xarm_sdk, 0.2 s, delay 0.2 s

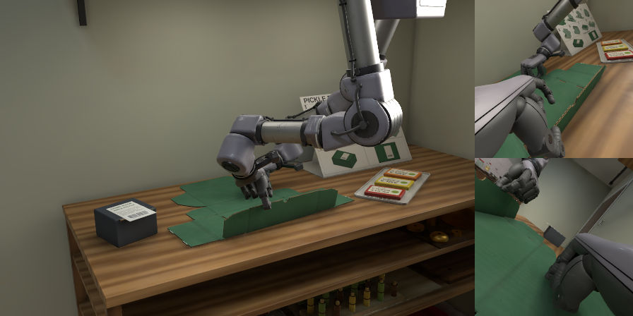R 428 -34 12, 16 50 -85, 25 81 53, 0, tips 21 44 80, 20 46 124, 5 44 74, -11 40 66, -27 37 60. L 258 111 69, -27 -27 -92, -59 80 -7, 25, tips 14 -21 106, 24 -77 110, 5 -44 74, -11 -40 66, -27 -38 60. Base. Camera -360 1117 525, 56 -78 -27, -82 -57 -3
right.set_servo_cartesian([428.0, -34.0, 12.4, 148.2, 0.2, 162.4])
right.set_gripper_position(0)
right.move_thumb(20.7, 43.9, 80.3)
right.move_index(20.3, 45.9, 124.0)
right.move_middle(5.0, 43.5, 74.3)
right.move_ring(-11.3, 39.8, 66.0)
right.move_little(-27.0, 37.2, 59.8)
left.set_servo_cartesian([257.6, 110.9, 69.4, -175.9, -22.1, -145.1])
left.set_gripper_position(218)
left.move_thumb(13.8, -20.6, 105.9)
left.move_index(23.7, -77.0, 109.8)
left.move_middle(5.0, -43.5, 74.1)
left.move_ring(-11.3, -40.3, 65.7)
left.move_little(-27.0, -37.6, 59.8)
base.move(0.0, 0.0, 0.0)

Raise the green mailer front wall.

right.set_servo_cartesian([418.9, -31.6, 2.3, 148.8, -0.1, 162.6])
right.move_thumb(20.8, 44.6, 79.8)
right.move_index(20.3, 50.4, 125.1)
right.move_middle(5.0, 43.5, 74.2)
right.move_ring(-11.2, 39.8, 65.9)
right.move_little(-26.9, 37.2, 59.7)
left.set_servo_cartesian([269.7, 101.1, 79.7, -172.1, -22.7, -149.5])
left.set_gripper_position(247)
left.move_thumb(15.3, -16.4, 107.3)
left.move_index(24.2, -76.3, 109.4)
left.move_middle(5.0, -43.5, 74.4)
left.move_ring(-11.4, -40.3, 65.8)
left.move_little(-27.1, -37.7, 59.8)
base.move(-0.1, 0.1, 0.0)
